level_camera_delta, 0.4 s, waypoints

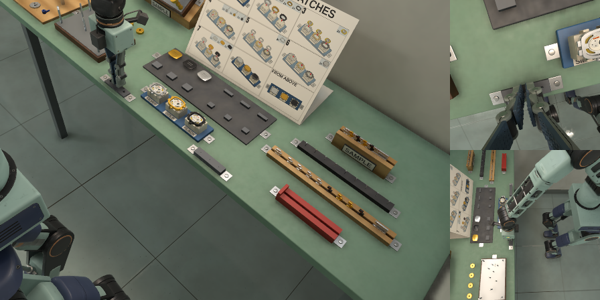R -208 763 829, 0 100 1, 74 0 -67, 6. Base. Camera 1616, 8 78 62, 99 -11 0

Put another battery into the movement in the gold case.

R501486499500500500501 B500500500
